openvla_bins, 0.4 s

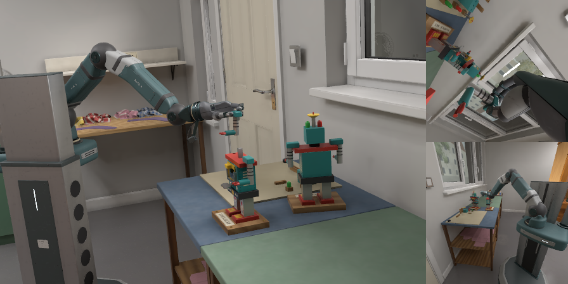R 68 -91 1522, 41 10 -90, 88 -30 37, 14, tips 15 31 124, 25 62 126, 6 59 125. Base. Camera 557, -8 -97 -22

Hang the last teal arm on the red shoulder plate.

128 128 128 128 128 128 0 128 128 128 128 128 128 128 128 128 83 128 128
